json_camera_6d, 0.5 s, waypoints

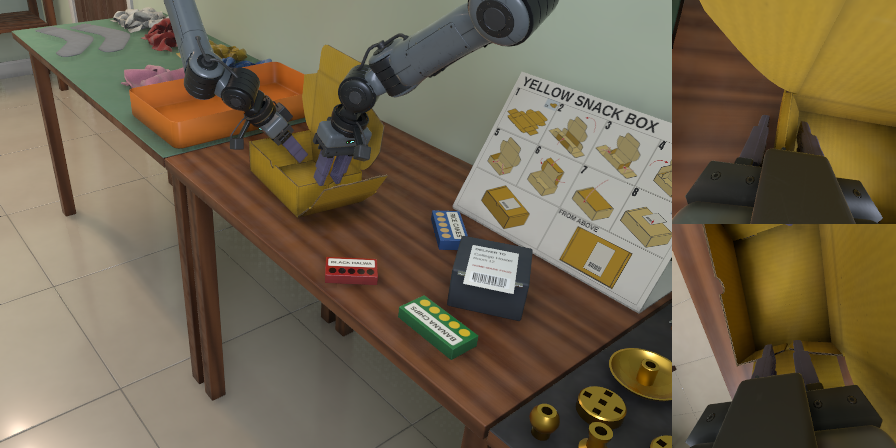R -15 -96 1300, -29 70 65, 85 -13 52, 28. L -93 -168 1491, 50 53 68, 50 47 -73, 41. Base. Camera 666, 4 -85 -52
{"right": {"position": [-0.015, -0.096, 1.300], "rotation": [-0.444, -0.701, 0.558, 0.848, -0.126, 0.515], "gripper": 0.028}, "left": {"position": [-0.093, -0.168, 1.491], "rotation": [0.710, -0.704, 0.029, 0.495, 0.469, -0.732], "gripper": 0.041}, "base": [0.000, 0.000, 0.000]}

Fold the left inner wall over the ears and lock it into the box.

{"right": {"position": [-0.014, -0.085, 1.303], "rotation": [-0.443, -0.692, 0.570, 0.849, -0.120, 0.514], "gripper": 0.029}, "left": {"position": [-0.097, -0.169, 1.498], "rotation": [0.697, -0.716, 0.035, 0.502, 0.452, -0.737], "gripper": 0.000}, "base": [0.000, 0.000, 0.000]}
